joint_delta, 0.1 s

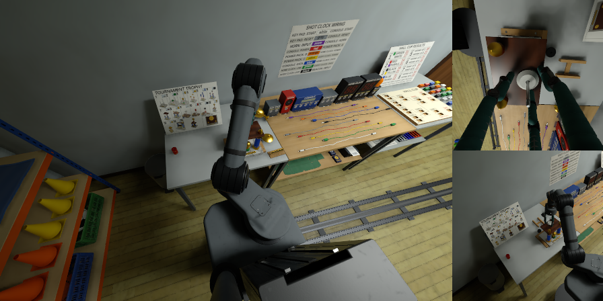R joints -29 60 43 83 -17 64 -1, 569 -146 952, 0 0 -100, 74 68 0, 62. Torso joints 791. Base. Head -17 56. Camera 8 148 1612, 53 -16 -83, -29 -96 0

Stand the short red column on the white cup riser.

R508488476497490532492500 B500500500
